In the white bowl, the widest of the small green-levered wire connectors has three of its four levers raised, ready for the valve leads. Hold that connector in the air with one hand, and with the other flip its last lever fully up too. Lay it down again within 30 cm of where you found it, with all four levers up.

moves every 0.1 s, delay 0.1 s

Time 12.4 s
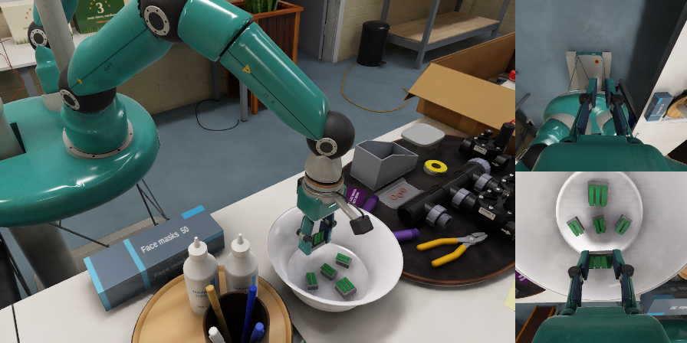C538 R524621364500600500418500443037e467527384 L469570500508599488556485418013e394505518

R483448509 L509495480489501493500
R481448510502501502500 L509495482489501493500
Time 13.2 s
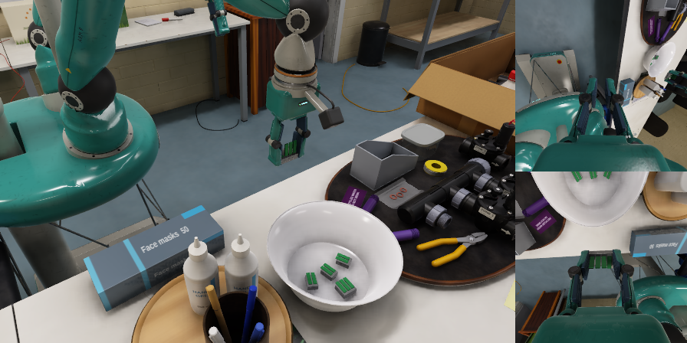C538 R509585386495600507416500446037e446506394 L477567485526586457546449427013e392504520

R487484551506502503500 L509498483489501493500
R488488553506502504500 L508499483489501493500
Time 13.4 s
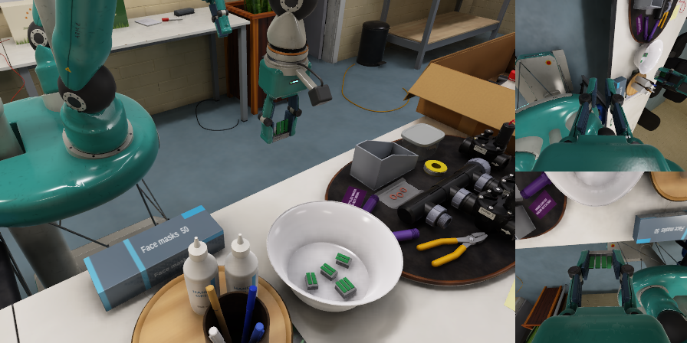C538 R507582397493599511415500447037e442503396 L479567481530581449543441432013e392504520

R489491554506501504500 L508499483489501493500
R490493555506501504500 L509499483489501493500
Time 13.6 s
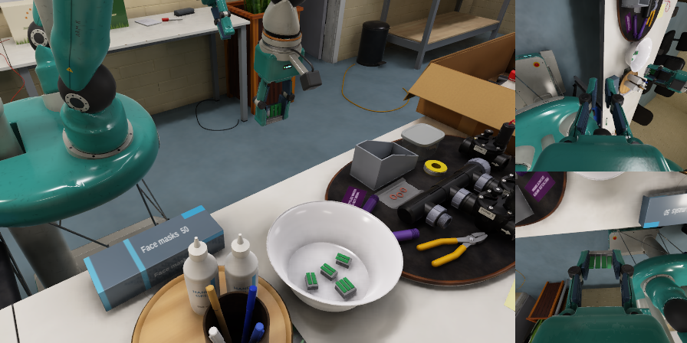C538 R504581409491598515415500448037e441502398 L481567477534575443539434436013e392504521

R490494555507501504500 L509501482489501493500
R490494554507501504500 L510502482489501493500
